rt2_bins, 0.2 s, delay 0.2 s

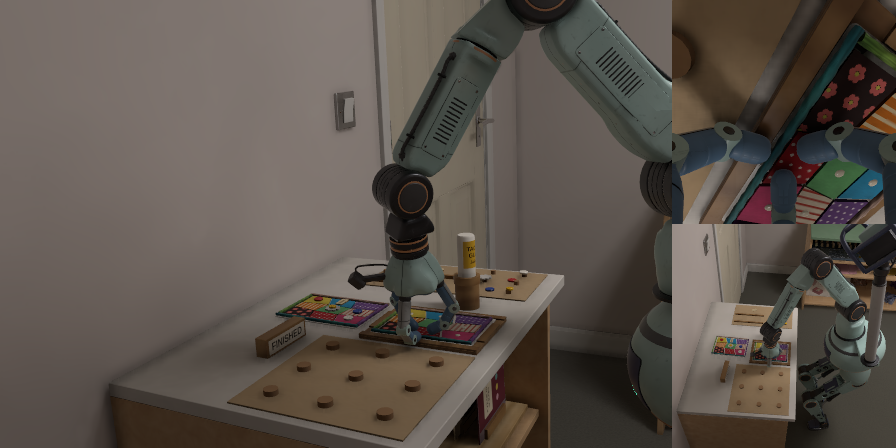R 363 133 811, -2 -18 -98, -13 -97 18, 21, tips 0 -19 132, 16 9 132, -16 9 133. Base. Camera 50 1199 1253, 38 -90 -22, -93 -37 -7

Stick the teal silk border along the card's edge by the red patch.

0 129 127 142 128 130 135 216 128 128 128 128 128 128 128 128 128 128 128 128
